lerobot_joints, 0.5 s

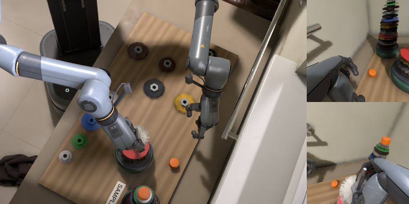R joints 67 30 -62 82 52 -57 69, 690 66 226, -8 39 -92, 99 9 -5, 13, tips 18 24 108, 25 63 109, 6 45 66, -13 42 58. L joints 29 52 -29 90 61 -53 37, 666 267 131, -4 -41 -91, -100 -4 6, 29, tips 18 -14 108, 27 -77 109, 6 -44 75, -13 -40 67. Torso joints 664. Base. Camera 1055 -70 1463, -35 16 -92, 28 96 7
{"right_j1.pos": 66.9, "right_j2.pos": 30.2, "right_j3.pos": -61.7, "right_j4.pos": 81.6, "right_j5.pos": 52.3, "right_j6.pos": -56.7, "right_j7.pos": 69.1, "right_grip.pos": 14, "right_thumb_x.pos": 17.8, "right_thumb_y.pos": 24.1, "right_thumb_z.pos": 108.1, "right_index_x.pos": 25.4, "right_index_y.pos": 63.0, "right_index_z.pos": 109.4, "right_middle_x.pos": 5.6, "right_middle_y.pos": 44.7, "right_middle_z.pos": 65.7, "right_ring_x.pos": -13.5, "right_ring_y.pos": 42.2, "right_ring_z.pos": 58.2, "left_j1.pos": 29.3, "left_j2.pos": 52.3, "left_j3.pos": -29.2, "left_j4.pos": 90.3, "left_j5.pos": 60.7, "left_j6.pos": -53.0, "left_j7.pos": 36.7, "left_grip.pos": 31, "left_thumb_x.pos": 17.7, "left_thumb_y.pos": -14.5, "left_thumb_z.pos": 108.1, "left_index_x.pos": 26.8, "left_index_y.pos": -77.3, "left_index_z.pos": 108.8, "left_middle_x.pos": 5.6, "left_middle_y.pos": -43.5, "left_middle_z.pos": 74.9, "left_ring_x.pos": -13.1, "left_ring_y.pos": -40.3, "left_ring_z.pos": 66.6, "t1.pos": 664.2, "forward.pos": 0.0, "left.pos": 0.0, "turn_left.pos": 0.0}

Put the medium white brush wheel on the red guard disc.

{"right_j1.pos": 62.6, "right_j2.pos": 27.0, "right_j3.pos": -65.9, "right_j4.pos": 76.3, "right_j5.pos": 47.6, "right_j6.pos": -49.4, "right_j7.pos": 70.1, "right_grip.pos": 10, "right_thumb_x.pos": 17.4, "right_thumb_y.pos": 25.8, "right_thumb_z.pos": 106.6, "right_index_x.pos": 24.5, "right_index_y.pos": 58.4, "right_index_z.pos": 107.1, "right_middle_x.pos": 5.6, "right_middle_y.pos": 44.7, "right_middle_z.pos": 65.3, "right_ring_x.pos": -13.6, "right_ring_y.pos": 42.1, "right_ring_z.pos": 58.3, "left_j1.pos": 29.4, "left_j2.pos": 52.3, "left_j3.pos": -29.2, "left_j4.pos": 90.2, "left_j5.pos": 60.8, "left_j6.pos": -53.0, "left_j7.pos": 36.5, "left_grip.pos": 31, "left_thumb_x.pos": 17.7, "left_thumb_y.pos": -14.6, "left_thumb_z.pos": 108.0, "left_index_x.pos": 26.6, "left_index_y.pos": -77.6, "left_index_z.pos": 108.6, "left_middle_x.pos": 5.6, "left_middle_y.pos": -43.6, "left_middle_z.pos": 74.5, "left_ring_x.pos": -13.2, "left_ring_y.pos": -40.1, "left_ring_z.pos": 66.3, "t1.pos": 663.9, "forward.pos": 0.1, "left.pos": 0.0, "turn_left.pos": 0.0}
